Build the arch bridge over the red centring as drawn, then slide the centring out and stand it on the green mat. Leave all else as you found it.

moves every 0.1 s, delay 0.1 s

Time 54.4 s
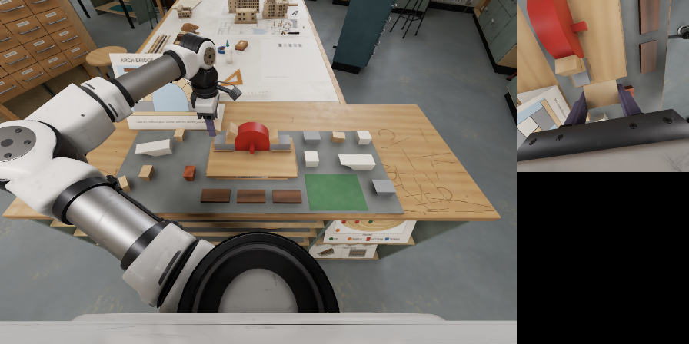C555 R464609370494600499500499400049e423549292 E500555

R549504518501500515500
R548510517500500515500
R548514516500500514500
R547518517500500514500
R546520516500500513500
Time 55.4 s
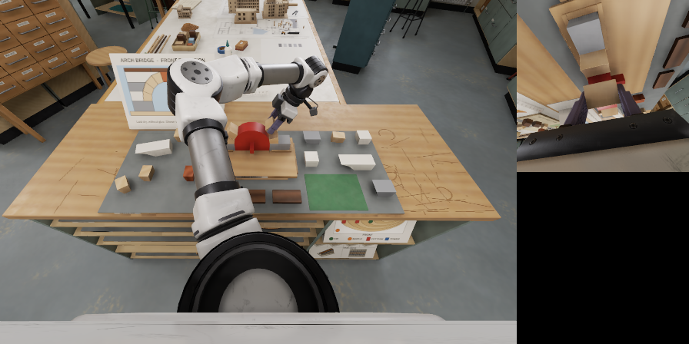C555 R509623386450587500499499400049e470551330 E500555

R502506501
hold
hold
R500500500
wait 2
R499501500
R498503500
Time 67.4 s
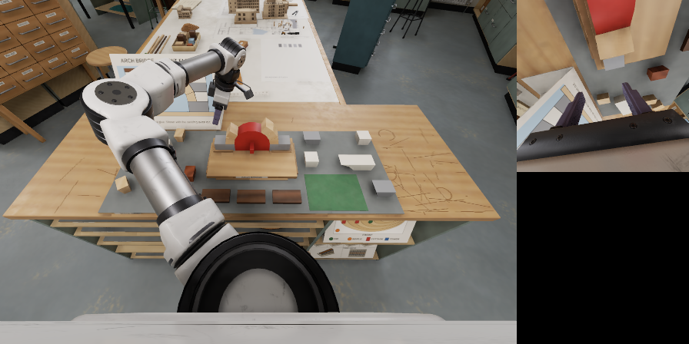C555 R456619396465594500500500400068e442550314 E500555

R450521508
R451522508
R451523508
R452523508
R454523508
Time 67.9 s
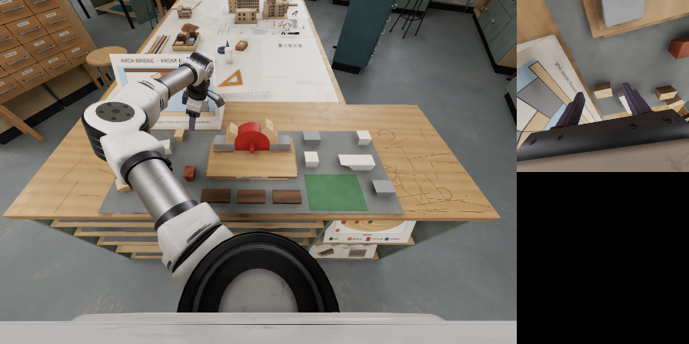C555 R431630400465594500500500400068e437558312 E500555

R462521506
R473518504500499500500
R484512503
R492507502501500500500
hold
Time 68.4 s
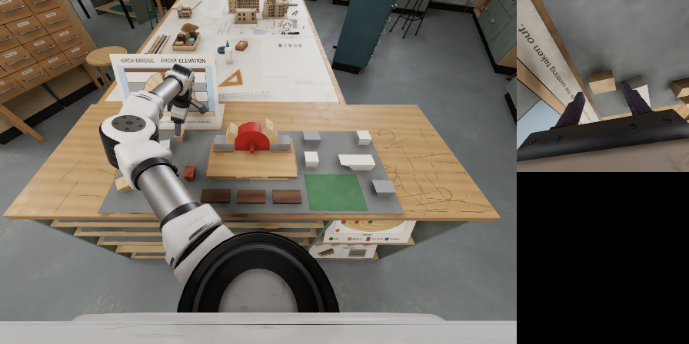C555 R416639402465594499501500400068e438567314 E500555

hold
hold
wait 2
R498507500
R496516500499500500500
R494524499
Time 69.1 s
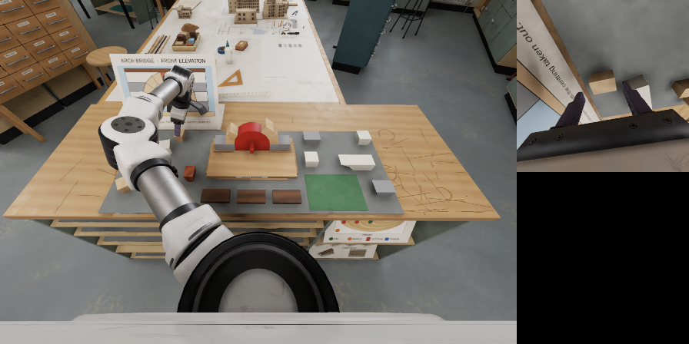C555 R415640402465594501500501400068e437568314 E500555

R495525500
R496519499
R498510500
R498504500
hold
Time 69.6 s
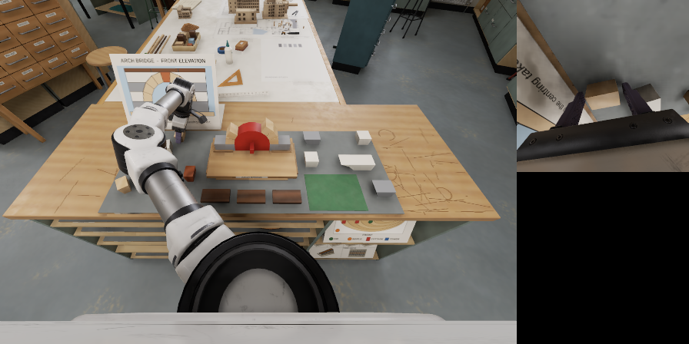C555 R413650402465594500500500400068e439573315 E500555

R500500500
R500500500500500500472
hold
R500500500
hold
hold
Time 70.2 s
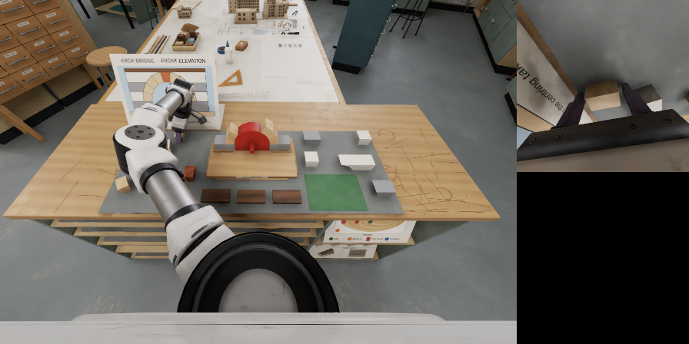C555 R413651402465594500500500400059e439574315 E500555

hold
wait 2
R502492499
R505483499
R515471496500500497500
R527465493500500493500
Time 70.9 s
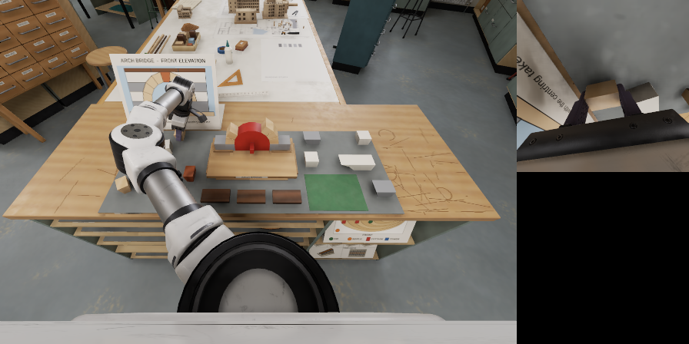C555 R414647402465594500500500400049e438572314 E500555

R539462491500500489500
R547465489500500485500
R552468488499500482500
R554471487499500480500
R556473487500500479500
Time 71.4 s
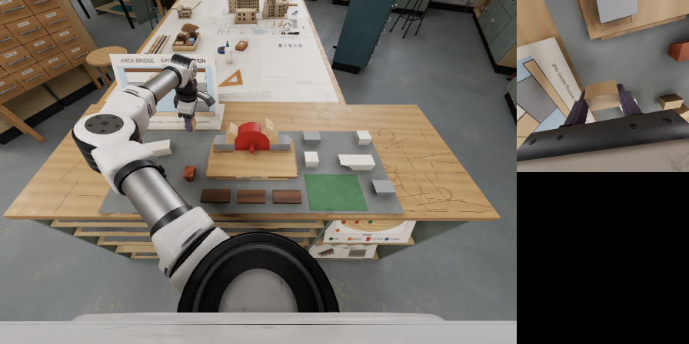C555 R433630397485599500500500400049e433561308 E500555

R558475487500500479500
R559477486500501480500e492508493
R559480486499501481500e494510495
R557487486499500482500e495511496
R552496487499500485500
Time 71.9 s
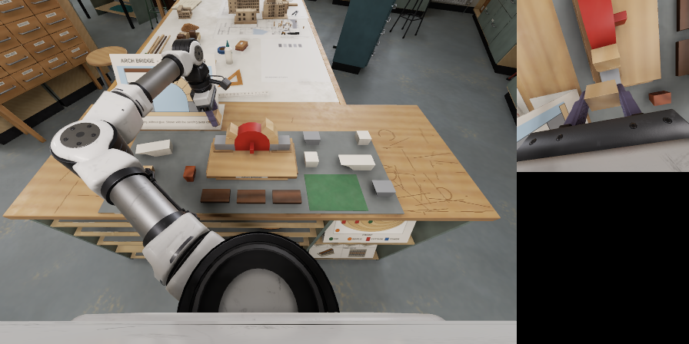C555 R462618390518598500499500400049e428562303 E500555

R537507491500500490500
R521514495500500494500
R509512498
R503508499
R501503500
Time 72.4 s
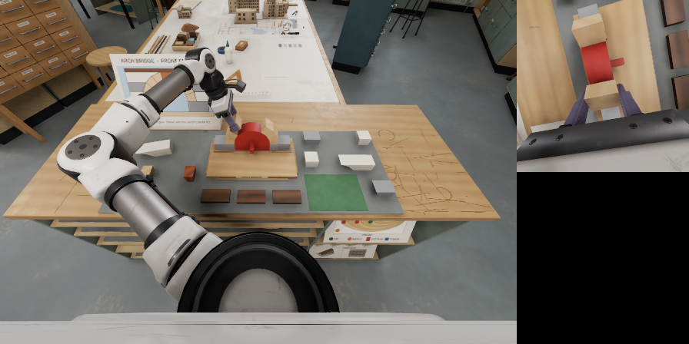C555 R479620386534594499499500400049e427568302 E500555

hold
hold
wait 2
R500501500
R500503500
R501504500
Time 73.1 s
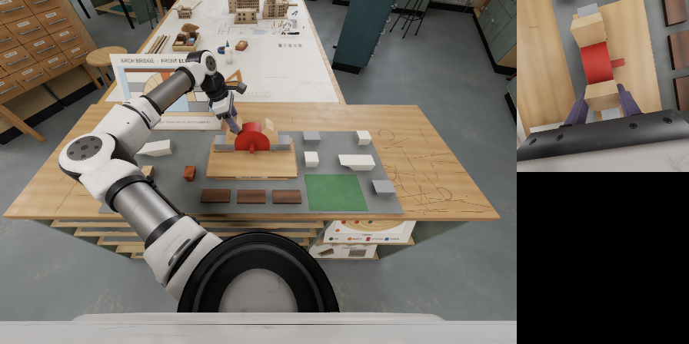C555 R479621386534594500499500400049e427568302 E500555

R501505501
R501505501
R500505500
R500504500
hold
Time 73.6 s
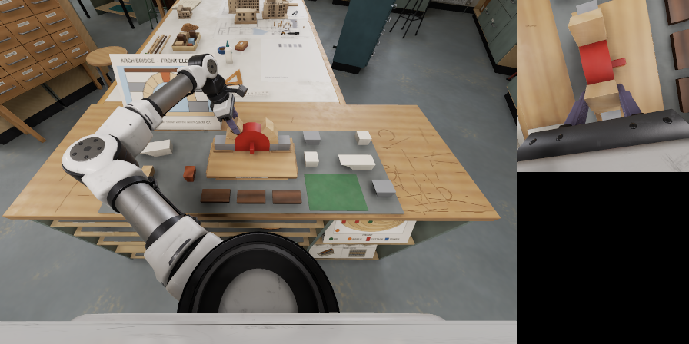C555 R479624386534594499499500400049e427569303 E500555

R500501500500500500515
hold
hold
hold
R500500500
hold
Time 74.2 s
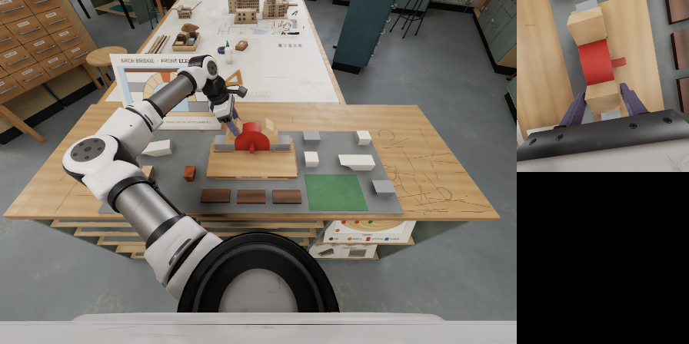C555 R479624387534594499499500400064e427570303 E500555

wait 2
R497493500
R493484500500500500504
R485471498
R477463495500500502500
R467464489500500505500
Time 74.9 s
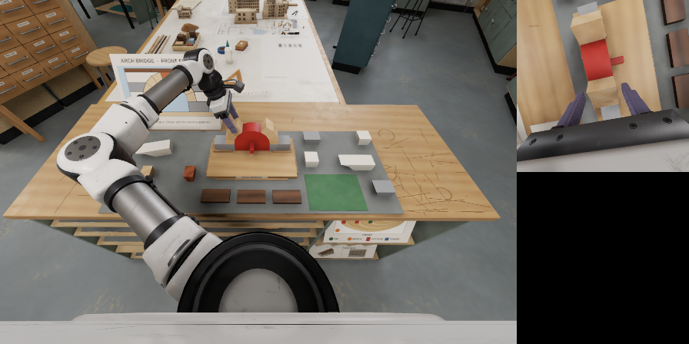C555 R476618386534594499500500400068e426567302 E500555

R458473484500500507500
R451489479500500508500
R448504477500500509500
R447515476500500510500
R448519477500500511500
